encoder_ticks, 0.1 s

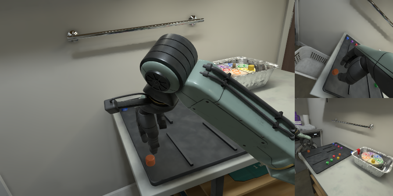R joints -78 10 119 -34 -107 46, 275 440 81, 0 0 -100, 97 26 0, 30, tips 20 32 149, 31 81 150, 8 81 150, -14 48 80. Torso joints 602. Camera -122 405 386, 91 7 -41, 3 -99 -10
1159,2165,3405,1659,827,2573,30,20,32,149,31,81,150,8,81,150,-14,48,80,602

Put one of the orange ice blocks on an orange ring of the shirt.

1158,2152,3366,1667,869,2604,29,20,32,149,31,81,150,8,80,150,-14,48,80,602
